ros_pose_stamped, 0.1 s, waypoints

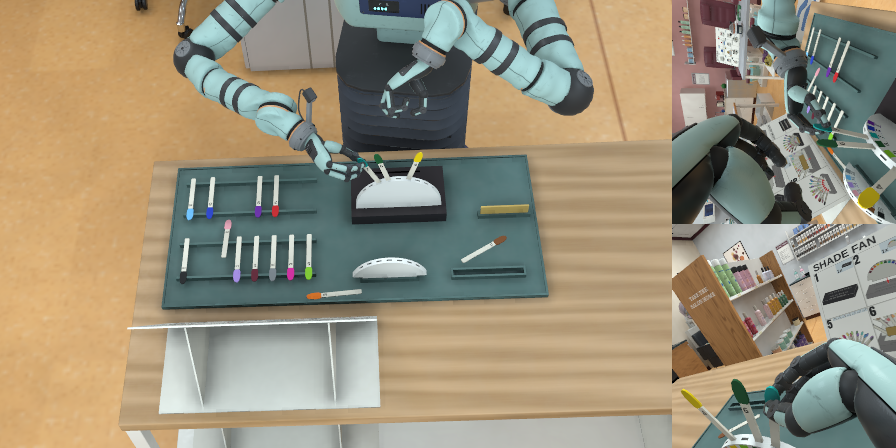R 507 -32 179, -13 94 -31, 99 14 0, 0, tips 14 34 103, 19 46 103, 3 45 102. L 467 54 279, 57 18 -80, -28 96 1, 10, tips 15 -23 90, 15 -56 91, 5 -36 62. Base. Camera 1625 192 1605, -56 -14 -82, -17 98 -6
right_pose: {position: {x: 0.5067, y: -0.0322, z: 0.1786}, orientation: {x: -0.530, y: -0.611, z: -0.387, w: 0.442}}
right_gripper: {position: 0.0000}
right_thumb: {thumb_x: 0.0138, thumb_y: 0.0344, thumb_z: 0.1028}
right_index: {index_x: 0.0185, index_y: 0.0460, index_z: 0.1025}
right_middle: {middle_x: 0.0034, middle_y: 0.0453, middle_z: 0.1016}
left_pose: {position: {x: 0.4668, y: 0.0536, z: 0.2790}, orientation: {x: -0.134, y: 0.940, z: 0.050, w: 0.310}}
left_gripper: {position: 0.0100}
left_thumb: {thumb_x: 0.0146, thumb_y: -0.0234, thumb_z: 0.0902}
left_index: {index_x: 0.0148, index_y: -0.0556, index_z: 0.0913}
left_middle: {middle_x: 0.0054, middle_y: -0.0364, middle_z: 0.0622}
base: {forward: 0.0000, left: 0.0000, turn_left: 0.000}

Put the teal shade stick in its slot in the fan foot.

right_pose: {position: {x: 0.5070, y: -0.0329, z: 0.1780}, orientation: {x: -0.531, y: -0.611, z: -0.387, w: 0.442}}
right_thumb: {thumb_x: 0.0138, thumb_y: 0.0355, thumb_z: 0.1029}
right_index: {index_x: 0.0185, index_y: 0.0450, index_z: 0.1025}
right_middle: {middle_x: 0.0034, middle_y: 0.0443, middle_z: 0.1016}
left_pose: {position: {x: 0.4671, y: 0.0531, z: 0.2784}, orientation: {x: -0.133, y: 0.940, z: 0.051, w: 0.311}}
left_thumb: {thumb_x: 0.0146, thumb_y: -0.0232, thumb_z: 0.0902}
left_index: {index_x: 0.0148, index_y: -0.0549, index_z: 0.0913}
left_middle: {middle_x: 0.0054, middle_y: -0.0365, middle_z: 0.0624}
base: {forward: 0.0007, left: 0.0001, turn_left: 0.001}
